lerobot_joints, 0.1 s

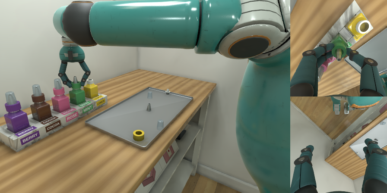R joints 111 53 -48 120 122 -108 11, 293 -84 1161, 0 0 -100, 0 100 0, 126, tips 0 -75 146, 12 74 147, -12 74 147. L joints 63 79 -44 61 -93 91 -101, 497 573 928, 0 1 -100, -12 -99 -1, 27, tips 0 25 145, 12 -19 146, -12 -20 146. Torso joints 466. Base. Camera -246 528 1170, 87 -30 -39, -31 -95 3
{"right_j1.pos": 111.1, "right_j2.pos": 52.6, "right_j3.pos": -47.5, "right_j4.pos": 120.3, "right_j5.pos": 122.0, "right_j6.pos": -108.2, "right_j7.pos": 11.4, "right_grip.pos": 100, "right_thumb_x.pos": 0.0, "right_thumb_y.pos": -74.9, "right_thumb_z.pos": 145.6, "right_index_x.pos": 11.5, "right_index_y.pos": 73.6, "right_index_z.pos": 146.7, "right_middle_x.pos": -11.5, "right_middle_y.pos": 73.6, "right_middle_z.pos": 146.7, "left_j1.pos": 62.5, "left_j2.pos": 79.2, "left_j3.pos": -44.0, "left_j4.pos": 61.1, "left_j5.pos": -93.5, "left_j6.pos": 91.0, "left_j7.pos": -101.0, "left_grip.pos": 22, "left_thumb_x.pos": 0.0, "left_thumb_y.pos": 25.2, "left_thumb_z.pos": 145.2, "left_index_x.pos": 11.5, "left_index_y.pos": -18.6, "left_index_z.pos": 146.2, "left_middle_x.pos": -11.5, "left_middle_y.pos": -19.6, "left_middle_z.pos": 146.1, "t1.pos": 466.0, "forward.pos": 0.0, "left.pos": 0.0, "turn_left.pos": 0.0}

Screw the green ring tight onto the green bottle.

{"right_j1.pos": 111.1, "right_j2.pos": 52.6, "right_j3.pos": -47.5, "right_j4.pos": 120.3, "right_j5.pos": 122.0, "right_j6.pos": -108.2, "right_j7.pos": 11.4, "right_grip.pos": 100, "right_thumb_x.pos": 0.0, "right_thumb_y.pos": -74.9, "right_thumb_z.pos": 145.6, "right_index_x.pos": 11.5, "right_index_y.pos": 73.6, "right_index_z.pos": 146.8, "right_middle_x.pos": -11.5, "right_middle_y.pos": 73.6, "right_middle_z.pos": 146.8, "left_j1.pos": 62.7, "left_j2.pos": 79.2, "left_j3.pos": -44.3, "left_j4.pos": 60.9, "left_j5.pos": -93.1, "left_j6.pos": 91.0, "left_j7.pos": -117.4, "left_grip.pos": 10, "left_thumb_x.pos": 0.0, "left_thumb_y.pos": 10.2, "left_thumb_z.pos": 140.2, "left_index_x.pos": 11.5, "left_index_y.pos": -5.6, "left_index_z.pos": 141.8, "left_middle_x.pos": -11.5, "left_middle_y.pos": -7.7, "left_middle_z.pos": 141.8, "t1.pos": 466.0, "forward.pos": 0.0, "left.pos": 0.0, "turn_left.pos": 0.0}
